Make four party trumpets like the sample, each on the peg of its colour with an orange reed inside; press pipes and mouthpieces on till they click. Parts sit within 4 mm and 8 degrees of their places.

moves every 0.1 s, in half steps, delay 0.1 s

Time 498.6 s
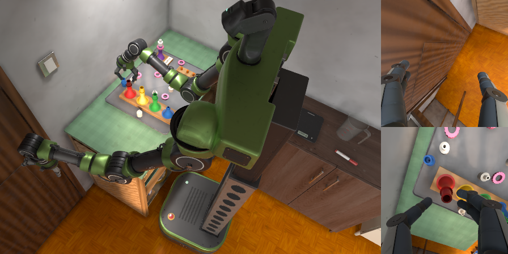C557 R435788514500600500600500505047t500467646i512531647m488532647e525754469 L359793375453588509586548483126t500575645i512426647m488426647e456740357

R459496573500488500500m500500499
R457528576500488500500
R460560569500488500500
R468580557502488501500
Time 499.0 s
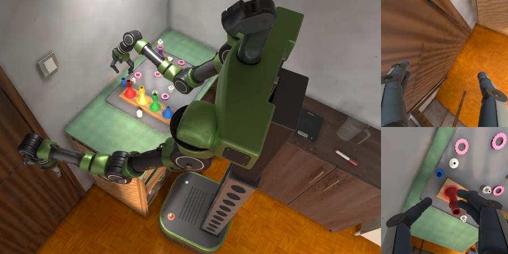C557 R428788526500600500599500512047t500467646i512532647m488532646e516748477 L359793376453588509586548483126t500575645i512426647m488426647e456740357

R479588537500488503500
R489582522500490503500
R497566510502492501500
R500548503
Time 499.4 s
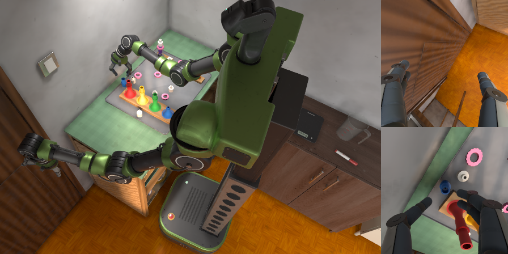C557 R424802532500600499598500519048t500467646i512532647m488532646e511742484 L359793376453588509586548483126t500575645i512426647m488426647e456741357

R503528500
hold
hold
hold
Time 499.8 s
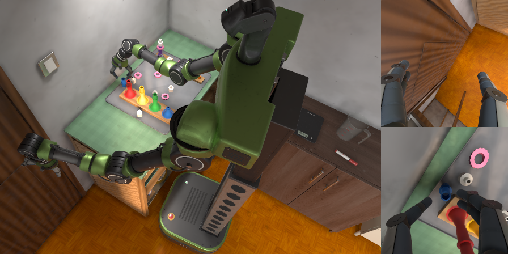C557 R424808533500600500598500520048t500467646i512532647m488532646e510741484 L359793376453588509586548483126t500575645i512426647m488426647e456741357

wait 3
R501496498
hold
hold
R503514497t500505500i500494500m500495500
R503530497
R503542497t500505500
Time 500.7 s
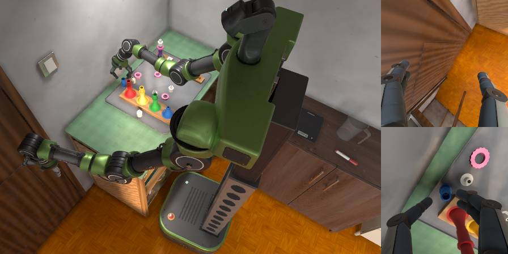C557 R424809532500600500598500520044t500469646i512529647m488530646e510741484 L359793376453588509586548483126t500575645i512426647m488426647e456740357

R503542500t500505500i500494500m500495500
R503534500t500505500i500494500m500495500
R504524498t500505500i500494500
R503512497t500505500i500494500m500496500
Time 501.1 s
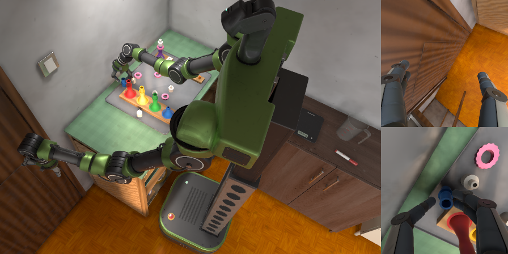C557 R424816532500600500598500520031t500475646i512522647m488524646e509739485 L359793376453588509586548483126t500575645i512426647m488426647e456740357

Rt500505500i500494500m500496500
Rt500505500i500494500m500496500
Rt500505500i500494500m500496500
R503496500t500501500i500499500m500496501
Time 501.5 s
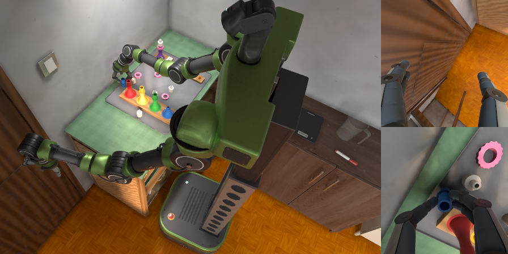C557 R424817532500600500598500520021t500480646i512517647m488520646e509739485 L359793376453588509586548483126t500575645i512426647m488426647e456740357

R503490500i500499499m500496500
R503474500m500495500
R504450498499498502500m500494500
R508420494499494502500m500495500
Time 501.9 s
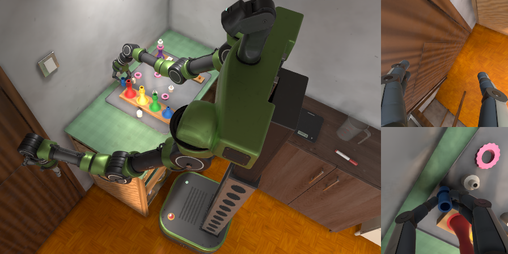C557 R424815532500600500598500520019t500480646i512517647m488516647e509739485 L359793376453588509586548483126t500575645i512426647m488426647e456740357

R515394489500492500500t500503499i500498499m500499499
R524376484500490500500t500505498i500497499m500499498
R538374474500488500500i500497499
R551378465500488500500t500505499i500496499m500497499
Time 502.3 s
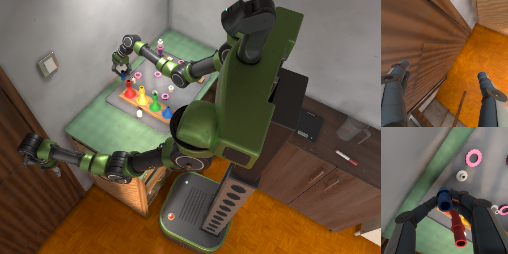C557 R426797531499600500597501525017t500481645i512516646m488515646e513743483 L359793376453588509586548483126t500575645i512426647m488426647e456740357

R564390452500488497500m500496499
R579404441500488497500
R591422433498488499500
R600442425498488499500
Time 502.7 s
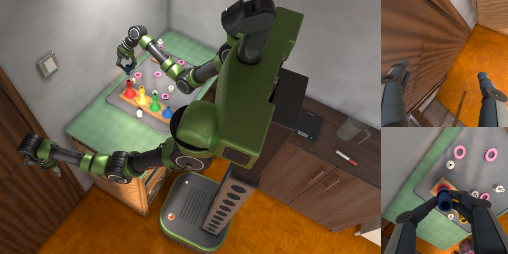C557 R437778523499600501595501532016t500482646i512515646m488514646e519749478 L359793376453588509586548483126t500575645i512426647m488426647e456740357

R607460420498488499500
R611480419498488499500
R612494417498490499500
R612508417497490497500
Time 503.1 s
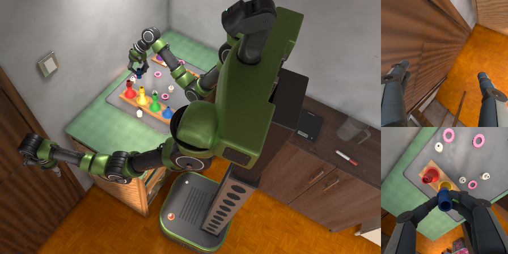C557 R455772509498600501592501538016t500482646i512515646m488514646e531756470 L359793375453588509586548483126t500575645i512426647m488426647e456740357

R612518417498488496500
R611530419500488497500
R608540419498488499500
R604552423498488499500
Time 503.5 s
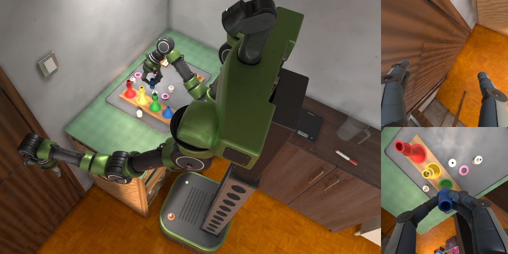C557 R474775495499600501590500544016t500482646i512515646m488514646e547762458 L359793375453588509586548483126t500575645i512426647m488426647e456740357

R599560427498488499500
R586566436498490499500m500497500
R570566449498492499500t500503499i500497499m500498500
R544560467498494499500
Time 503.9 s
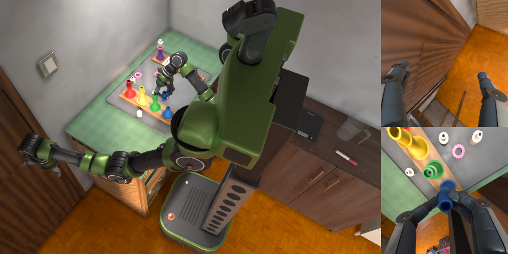C557 R490786483499600500587501550016t500482646i512515646m488515647e565763442 L359793375453588509586548483126t500575645i512426647m488426647e455740357

R526550482
R511532493m500497499
R504516498500498500500
R503504500
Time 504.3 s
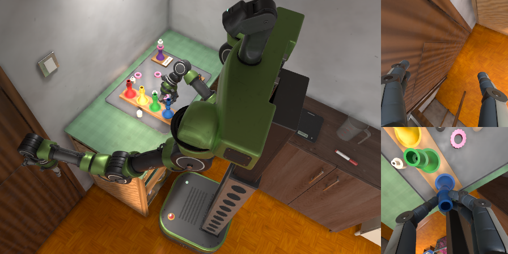C557 R494794480500600500586500552016t500482646i512515646m488515647e573762436 L359793375453588509586548483126t500575645i512426647m488426647e455740357

hold
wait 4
R502500501
hold
hold
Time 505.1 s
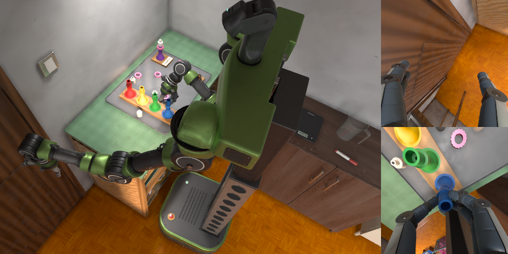C557 R494794480500600500585500552016t500482646i512515646m488515647e573762436 L359793375453588509586548483126t500575645i512426647m488426647e455740357

R504502501
R507504501
R507510501
R506516500
R501522498
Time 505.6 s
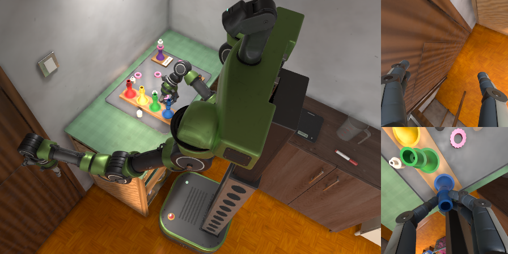C557 R495795480500600500585500552016t500482646i512515646m488515647e573762435 L359793375453588509586548483126t500575645i512426647m488426647e455740357

R498526499
R498526499
R501526498
R501528498t500504499
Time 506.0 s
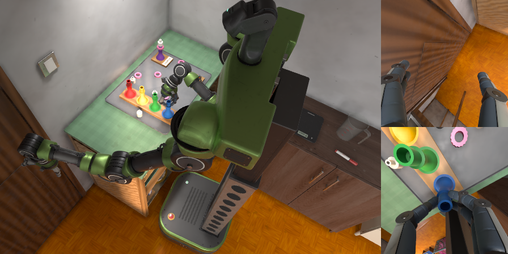C557 R494798480500600500585500552016t500482646i512515646m488514646e574762435 L359793375453588509586548483126t500575645i512426647m488426647e455740357

hold
R500518500
R503510500t500505498
R503506500
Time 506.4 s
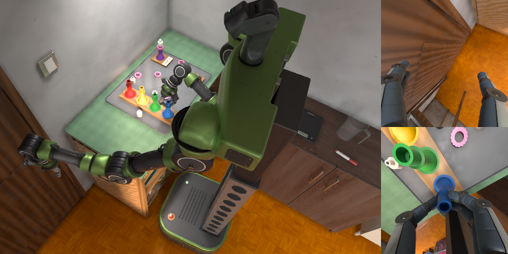C557 R494798480500600501585500552016t500481646i512515645m488514645e574762435 L360793375453588509586548484126t500575645i512426647m488426647e455740357

R503502500
R503500500
hold
R503502500
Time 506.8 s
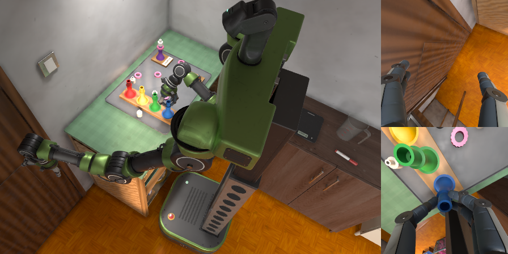C557 R494798480500600500585500552016t500481645i512515646m488514646e574762435 L359793375453588509586548483126t500575645i512426647m488426647e455740357

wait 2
R503502500t500502500i500498500m500498500
R503500500t500501500i500499500m500499500
Rt500499500i500502500m500502500
Rt500497500i500504500m500504500
R503496500t500496499i500505500m500505500
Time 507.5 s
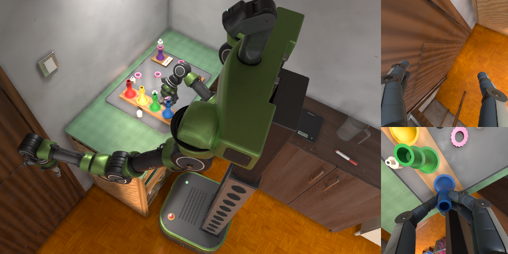C557 R494798480500600500585500552017t500480646i512515646m488514646e574762435 L359793375453588509586548483126t500575645i512426647m488426647e455740357

R503490500t500492500i500510501m500512501
R503474500t500485500i500518501m500520501
R502460504500502500500t500483500i500520500m500521500
R504454517500508500500i500515500m500515500
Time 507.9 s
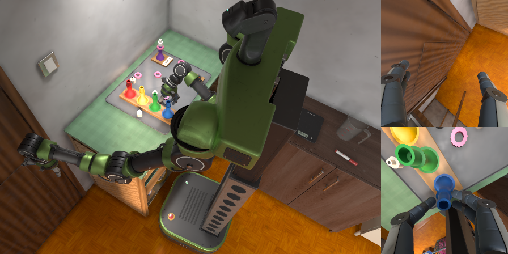C557 R494796480500600500585500552035t500472645i512525647m488525647e574762435 L359793375453588509586548483126t500575645i512426647m488426647e455740357

R506458536500514500500
R513472568500524500500
R518486596500530500500
R521500617500536500500
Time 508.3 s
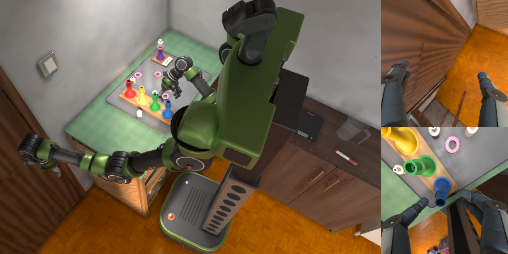C557 R495789485500600500589500546062t500460645i512539647m488539647e570763437 L359793375453588509586548483126t500575645i512426647m488426647e455740357

R522510626500538500500
R522518629501540498500
R522522629501540498500
R522524626503540500500
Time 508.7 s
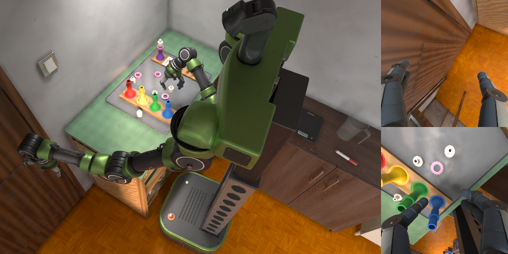C557 R498790506499600499597501525063t500460645i512539647m488539647e562764444 L359793375453588509586548483126t500575645i512426647m488426647e455740357

R522526626503540500500
R522530626503540500500
R522532626501540498500
R520534625501540498500
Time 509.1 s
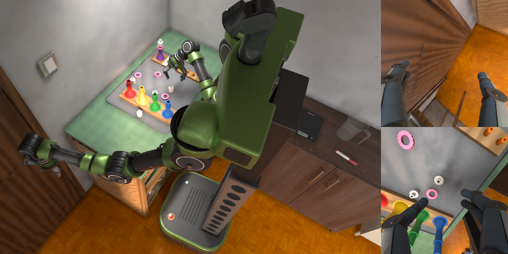C557 R502795528499600499600501502063t500460645i512539647m488539647e556763454 L359793375453588509586548483126t500575645i512426647m488426647e455740357

R520534625503540500500
R520536625503540500500
R520536625503538500500
R519538623503538500500
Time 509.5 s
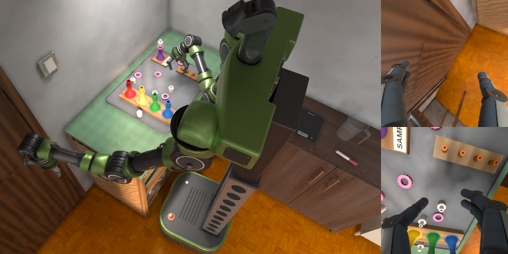C557 R505801550500600499598500478063t500460645i512539647m488539647e552761467 L359793376453588509586548483126t500575645i512426647m488426647e455740357

R520540622503540500500
R518542621503540500500
R519544616503538500500
R516542605503534500500
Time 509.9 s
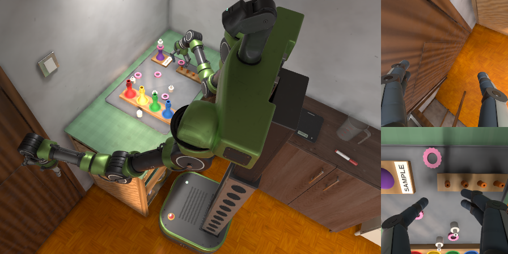C557 R509808571500600499590500456063t500460645i512539647m488539647e550757481 L359793376453588509586548483126t500575645i512426647m488426647e456740357

R513540587503530500500
R509536560503522500500
R504532535503514500500
R503522515503508500500
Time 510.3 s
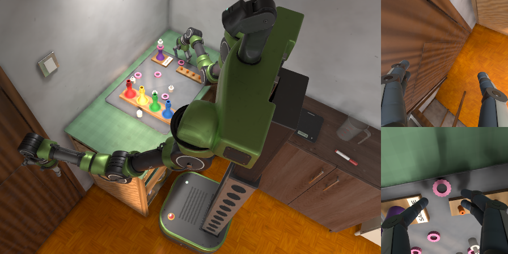C557 R511815587500600499580500440063t500460645i512539647m488539647e547751494 L359793376453588509586548483126t500575645i512426647m488426647e456740357

hold
hold
R500498497
hold
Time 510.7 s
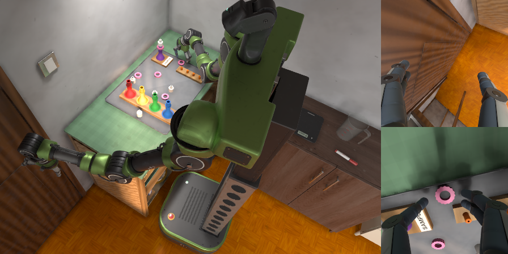C557 R512818590500600500578500437063t500460645i512539647m488539647e547749496 L359793376453588509586548483126t500575645i512426647m488426647e456740357

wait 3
R501496496
R500496494
hold
R500498497
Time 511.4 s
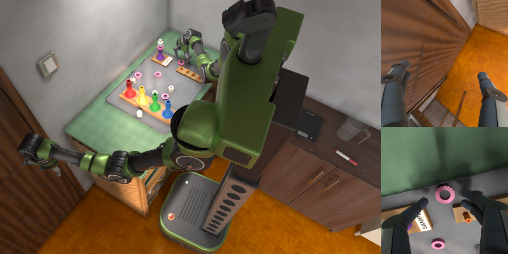C557 R511818589500600500578500437063t500460645i512539647m488539647e547750495 L359793376453588509586548483126t500575645i512426647m488426647e456740357

hold
hold
R501514498t500504500i500496500m500496500
R501528498t500505500i500495500m500495500
R501532498t500505500i500495500m500495500
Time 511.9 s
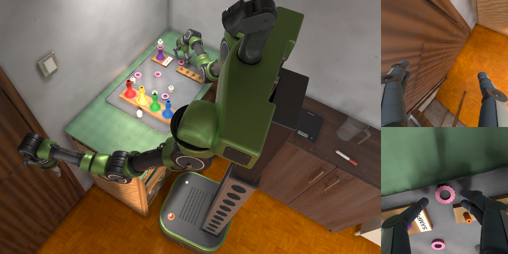C557 R511820589500600500578500438060t500461645i512538647m488538647e547750495 L359793376453588509586548483126t500575645i512426647m488426647e456740357

R500526500500500500500t500505500i500495500m500495500
Rt500505500i500495500m500495500
Rt500505500i500495500m500495500
R501500496t500505500i500495500m500495500
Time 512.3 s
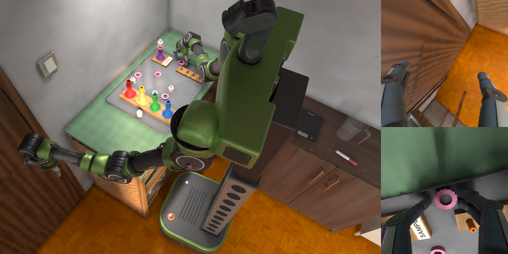C557 R511824589500600500578500437048t500467645i512532647m488532647e547749497 L359793376453588509586548483126t500575645i512426647m488426647e456740357

Rt500505500i500495500m500495500
R503496497t500505500i500495500m500495500
R501492498500498500500t500499500i500498500m500495500
R501476496t500503499i500498499m500498499
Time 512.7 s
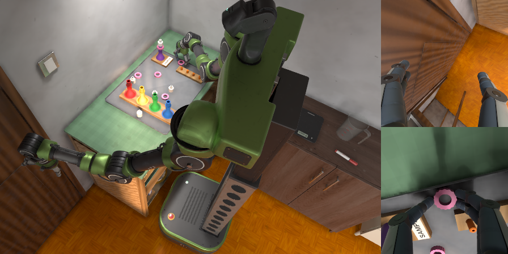C557 R511824589500600500578500438040t500471646i512528647m488528647e547749497 L359793376453588509586548483126t500575645i512426647m488426647e456740357

R495456490500494500500t500505499i500497499m500497499
R485434471500488500500m500498499
R470418451500484500500m500497499
R459416428500480500500i500497499
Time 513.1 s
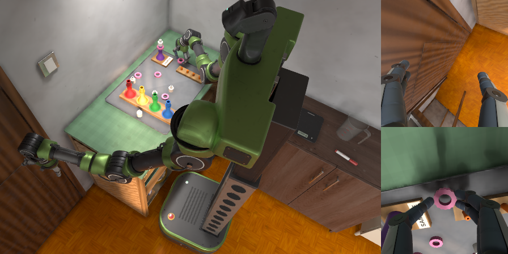C557 R509816587500600500581500441040t500471645i512528647m488528647e547750494 L359793376453588509586548483126t500575645i512426647m488426647e456740357

R450422413500478500500
R444432402499476502500
R439440399499476502500
R436448396497478500500
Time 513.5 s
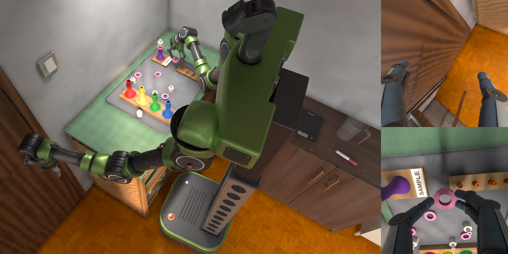C557 R501803572500600501588501452040t500471645i512528646m488528646e546755484 L359793376453588509586548483126t500575645i512426647m488426647e456740357

R436454393498478499500
R434458392498478499500
R434460392499476502500
R433464391499476502500
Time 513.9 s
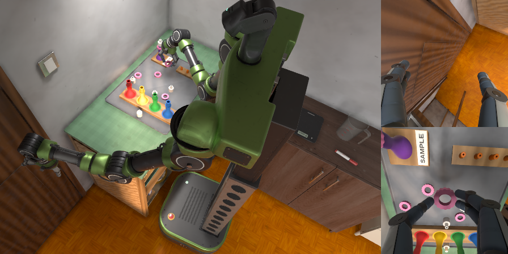C557 R489796554500600501593500464040t500471645i512528646m488528646e546759475 L359793376453588509586548483126t500575645i512426647m488426647e456740357

R434466389499476502500
R434468389497478500500
R434472389497478500500
R433474391499478502500
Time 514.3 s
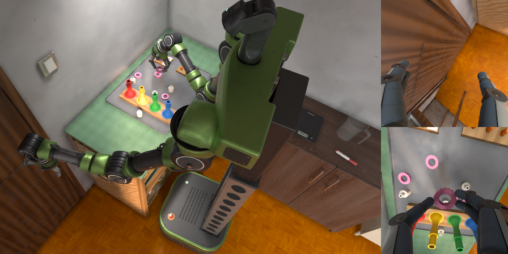C557 R477790536500600500597500478040t500471645i512528646m488528646e545760467 L359793376453588509586548483126t500575645i512426647m488426647e456740357

R434478389500476500500
R433480391500476500500
R434484392499476502500
R442490401499480502500
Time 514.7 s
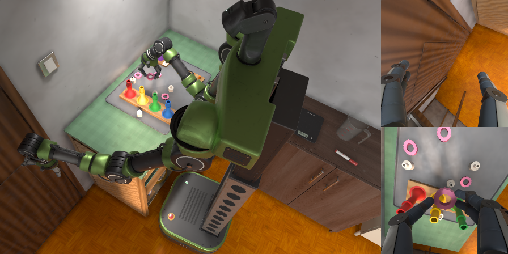C557 R465786517500600501600500492040t500471645i512528646m488528646e544761462 L359793375453588509586548483126t500575645i512426647m488426647e456740357

R452496415499482502500
R465508439497488500500
R478516461497492500500
hold
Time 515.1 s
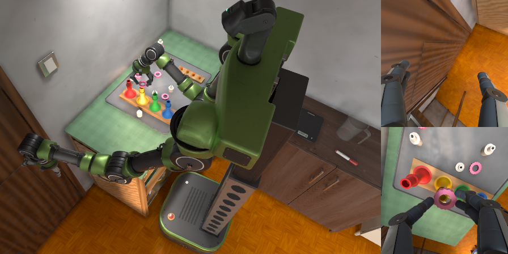C557 R457786503500600500600500501040t500471645i512528646m488528646e542761459 L359793375453588509586548483126t500575645i512426647m488426647e456740357

R498506493
hold
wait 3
R503500503
hold
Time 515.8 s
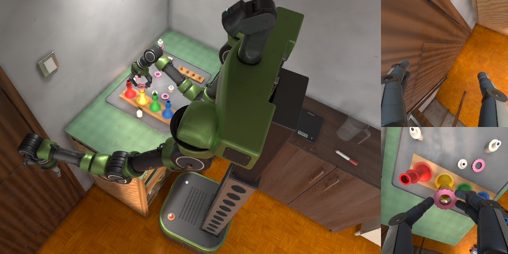C557 R456788502500600499600500502040t500471645i512528646m488528646e542761458 L359793375453588509586548483126t500575645i512426647m488426647e456740357

hold
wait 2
R501500498
R500504500
R500508500
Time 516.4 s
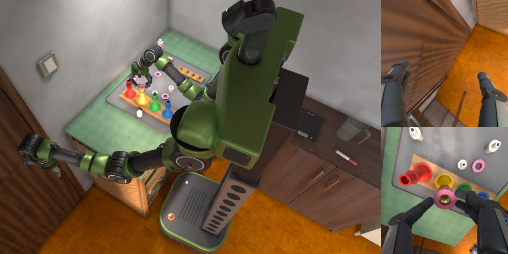C557 R456788502500600499600500502040t500471645i512528646m488528646e542761458 L359793375453588509586548483126t500575645i512426647m488426647e456740357

R502510501
R503512500
R503512500
R503512500
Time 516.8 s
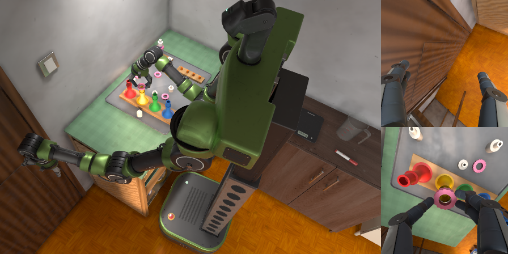C557 R456790502500600499600500502040t500471645i512528646m488528646e542761458 L359793375453588509586548483126t500575645i512426647m488426647e456740357

R501512498
R503514500
R503514500
R503514500
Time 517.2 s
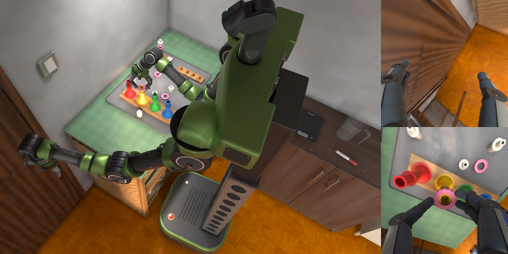C557 R456792502500600499600500502040t500471645i512528646m488528646e543762458 L359793375453588509586548483126t500575645i512426647m488426647e456740357

R501512498
R501512498
R503514500
R503514500
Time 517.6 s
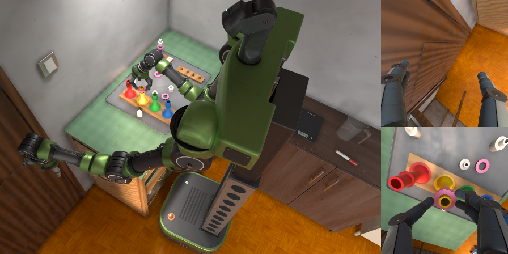C557 R456794502500600499600500502040t500471645i512528646m488528646e544762457 L359793375453588509586548483126t500575645i512426647m488426647e456740357

R503512500
hold
R503504500
hold
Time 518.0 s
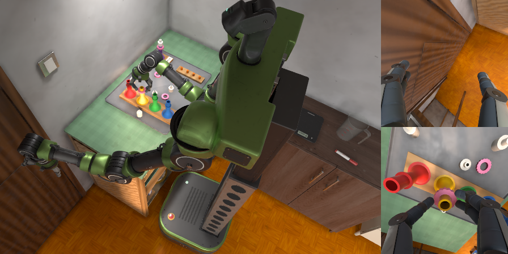C557 R456797502500600499600500502040t500471645i512528646m488528646e544762457 L359793375453588509586548483126t500575645i512426647m488426647e456740357

hold
hold
R501500498t500504499i500498500m500498500
Rt500501500i500499500m500499500
Rt500499500i500501500m500501500
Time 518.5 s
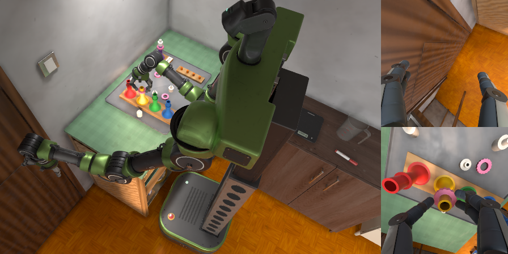C557 R456797502500600499600500502040t500471645i512528646m488528646e544762457 L359793375453588509586548483126t500575645i512426647m488426647e456740357

Rt500497500i500502500m500502500
R502496501t500496500i500504500m500504500
R502490501t500495500i500505500m500505500
R502474501t500491500i500509500m500510500
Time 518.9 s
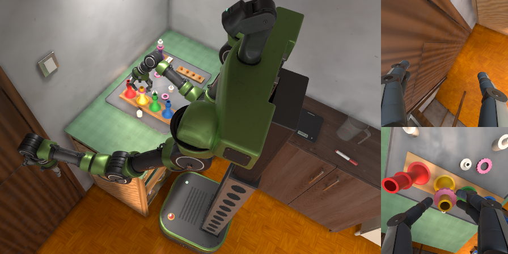C557 R456797502500600499600500502046t500468645i512531647m488531647e544762457 L359793375453588509586548483126t500575645i512426647m488426647e456740357

R502458501t500492500i500508500
R499442510502498501500
R496436523500494500500
R490450549500494500500
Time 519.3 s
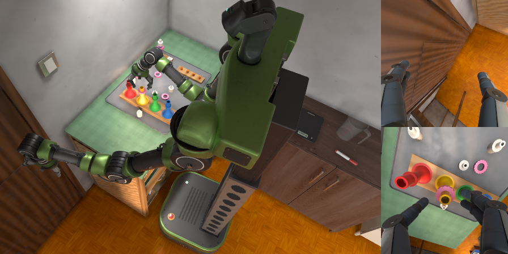C557 R456790503500600500600500503062t500460645i512539647m488539647e543762458 L359793375453588509586548483126t500575645i512426647m488426647e456740357

R483474575500492500500
R477506596500492500500
R475530607500492500500
R476550608500492500500
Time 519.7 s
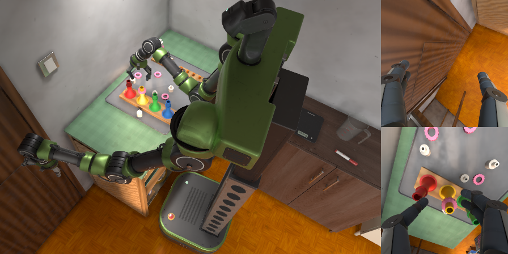C557 R452787516500600499600500508063t500459645i512539646m488540647e536759465 L359793375453588509586548483126t500575645i512426647m488426647e456740357

R478560607502492501500
R477566604502490501500
R476570600502490501500
R477574596502490501500
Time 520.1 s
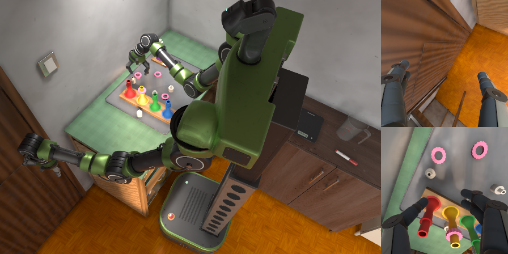C557 R448797534500600499599500513063t500459645i512539646m488540647e528754476 L359793376453588509586548483126t500575645i512426647m488426647e456740357

R481578591503492500500
R482574579504492501500
R487568565503494503500
R491556542502496501500
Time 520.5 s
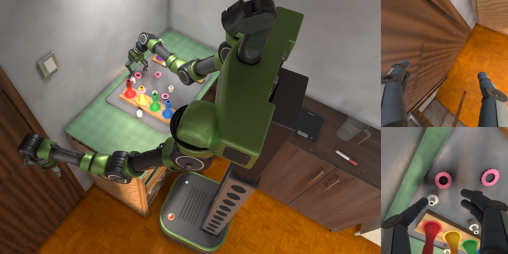C557 R444810550501600500598499518063t500459645i512539646m488540647e521745489 L359793376453588509586548483126t500575645i512426647m488426647e456740357

R496544523502498501500
R499524507
R502510501
hold
